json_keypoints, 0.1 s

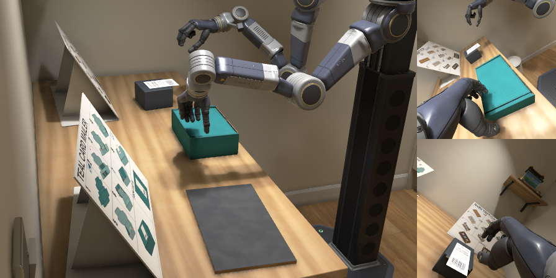R 476 -383 1048, 64 7 -77, 76 8 64, 30, tips 15 24 124, 24 70 126, 6 70 126, -10 40 66, -22 39 60. L 575 97 954, -13 0 -99, -3 100 0, 73, tips 15 -3 124, 21 -91 126, 4 -91 125, -12 -91 122, -27 -90 109. Base. Camera 1012 1387 1544, -30 -85 -43, -95 32 3
{"right": {"points": [399.2, -391.0, 1140.2, 456.6, -385.0, 1032.0, 495.0, -381.1, 1064.3], "thumb": [15.4, 24.3, 124.5], "index": [23.6, 69.5, 125.7], "middle": [6.3, 69.7, 125.5], "ring": [-10.1, 40.5, 66.2], "little": [-21.5, 39.3, 59.5]}, "left": {"points": [591.5, 96.8, 1072.6, 573.9, 143.1, 953.8, 576.8, 50.2, 953.5], "thumb": [15.3, -2.9, 124.3], "index": [20.9, -90.6, 125.6], "middle": [3.7, -90.9, 125.3], "ring": [-12.3, -91.4, 121.9], "little": [-26.9, -90.0, 108.8]}, "base": [0.0, 0.0, 0.000]}

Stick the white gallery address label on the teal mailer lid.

{"right": {"points": [394.1, -390.1, 1114.3, 459.1, -383.7, 1010.5, 495.2, -379.9, 1045.7], "thumb": [15.5, 23.9, 124.5], "index": [23.5, 69.6, 125.9], "middle": [6.2, 69.9, 125.6], "little": [-21.2, 39.3, 59.6]}, "left": {"points": [591.7, 96.4, 1072.4, 574.1, 142.5, 953.7, 577.0, 49.9, 953.4], "thumb": [15.4, -3.0, 124.3], "index": [21.4, -90.6, 125.7], "middle": [3.7, -91.1, 125.4], "ring": [-12.3, -91.6, 121.9], "little": [-27.6, -93.1, 107.6]}, "base": [-0.1, 0.0, 0.000]}
